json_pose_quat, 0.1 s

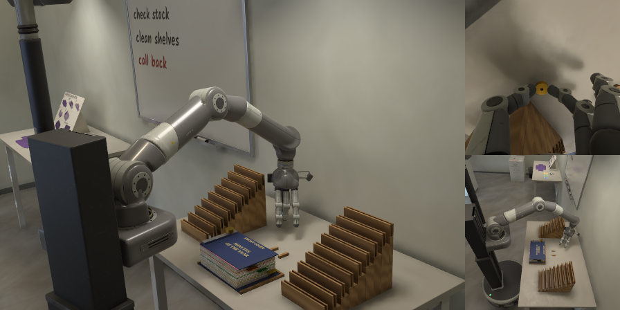R 743 -12 62, -9 1 -100, -73 -69 6, 21, tips 0 -25 176, 30 99 175, 0 20 177, -30 95 176. Base. Camera -777 -1152 861, 71 64 -28, 66 -75 -6
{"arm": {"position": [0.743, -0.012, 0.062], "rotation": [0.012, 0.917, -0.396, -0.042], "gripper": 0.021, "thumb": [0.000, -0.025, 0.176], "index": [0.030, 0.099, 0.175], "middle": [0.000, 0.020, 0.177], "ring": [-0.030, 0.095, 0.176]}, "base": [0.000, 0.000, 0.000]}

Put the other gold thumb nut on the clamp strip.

{"arm": {"position": [0.714, -0.048, 0.086], "rotation": [0.015, 0.953, -0.299, -0.045], "gripper": 0.007, "thumb": [0.000, -0.014, 0.172], "index": [0.030, 0.097, 0.176], "middle": [0.000, 0.005, 0.171], "ring": [-0.030, 0.094, 0.176]}}
